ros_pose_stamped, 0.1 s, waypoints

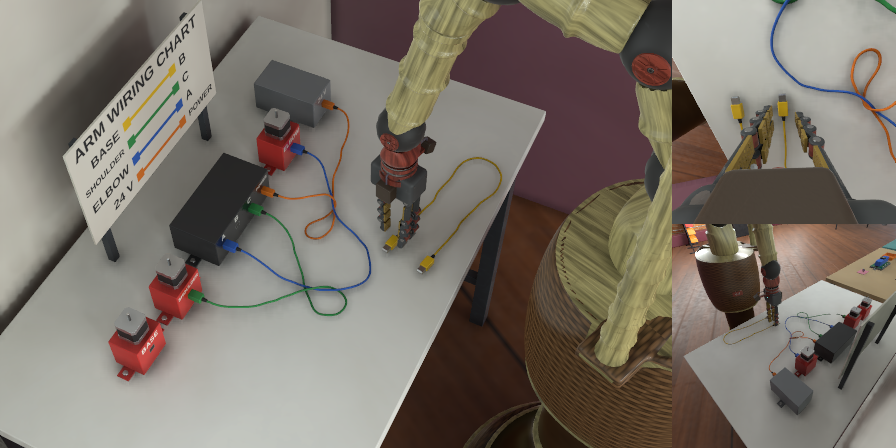R 469 137 861, -1 0 -100, 99 17 -1, 36. Base. Camera -297 932 2338, 46 -39 -80, -66 -75 -1
pose: {position: {x: 0.4686, y: 0.1369, z: 0.8606}, orientation: {x: -0.644, y: -0.765, z: 0.002, w: 0.002}}
gripper: {position: 0.0356}
base: {forward: 0.0000, left: 0.0000, turn_left: 0.000}

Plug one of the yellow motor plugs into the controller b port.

pose: {position: {x: 0.4686, y: 0.1365, z: 0.8437}, orientation: {x: -0.642, y: -0.767, z: 0.001, w: 0.000}}
base: {forward: 0.0007, left: 0.0007, turn_left: 0.000}
